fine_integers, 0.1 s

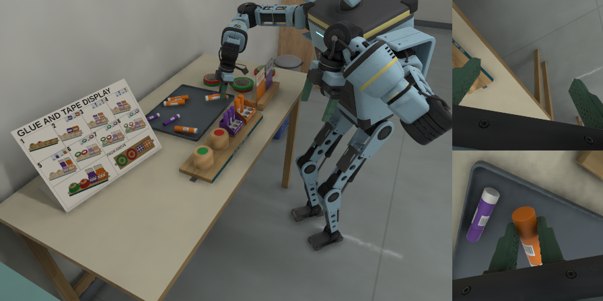R 503 -245 54, 23 0 -97, 8 100 2, 23. L 394 341 307, 20 1 -98, 0 100 1, 110. Base. Camera 893 1046 833, -23 -74 -64, -95 32 -3
50307,-24536,5367,1185,29087,183,2338,39427,34084,30659,33,29417,133,11000,0,0,0

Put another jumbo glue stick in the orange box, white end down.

49925,-23723,7567,2637,29165,1493,1988,39414,34072,30679,33,29418,135,11000,0,15,-1
